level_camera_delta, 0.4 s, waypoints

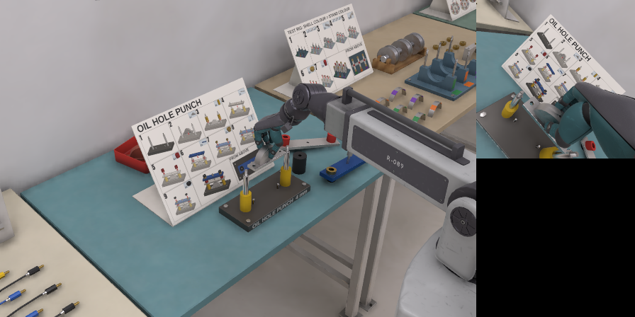R 82 862 1286, 1 100 0, -83 0 56, 13, tips 18 32 122, 22 61 123, 5 58 124, -13 55 119, -28 58 108. Base. Camera 1858, 0 57 82, 100 0 0

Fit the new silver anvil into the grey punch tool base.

R501568500500499500487t507549464i497467485m500479489r501494498l500500500 B500500500
